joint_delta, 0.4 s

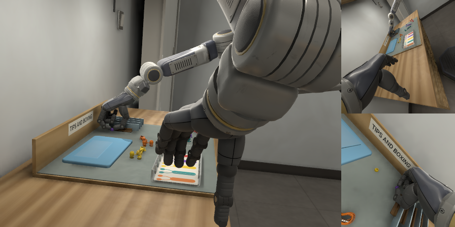R joints 42 86 -113 65 87 -28 13, 654 -253 16, 4 2 -100, 96 27 5, 0, tips 17 35 106, 19 57 108, 6 44 70, -10 41 63, -21 39 57. L joints 16 107 113 90 -96 -115 -165, 349 393 145, 8 -18 -98, -40 89 -20, 96, tips 15 12 123, 21 -106 124, 4 -106 125, -13 -107 122, -28 -104 102. Torso joints 510. Base. Camera 358 780 313, 10 -97 -21, -99 -11 8

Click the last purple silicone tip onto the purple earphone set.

R501504504503502495499501t500501499i500498499m500499501r500500500l501500501 B500500500
